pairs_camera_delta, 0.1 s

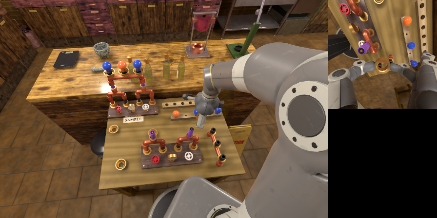R 180 43 733, 1 56 83, 29 -80 53, 33, tips 0 -30 157, 30 108 170, 0 27 159, -30 108 170. Base. Head 32 55. Camera 922, 0 -57 -82

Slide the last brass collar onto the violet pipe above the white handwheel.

position x=-30 y=+21 z=-29 rotation rx=-0.5 ry=-6.0 rz=-8.6 grip=-15 thumb thumb_x=+0 thumb_y=+18 thumb_z=-8 index index_x=+0 index_y=+0 index_z=+0 middle middle_x=+0 middle_y=-28 middle_z=-15 ring ring_x=+0 ring_y=+0 ring_z=+0 | base forward=+0 left=+0 turn_left=+0.0 | head pan=-0.1 tilt=+0.0
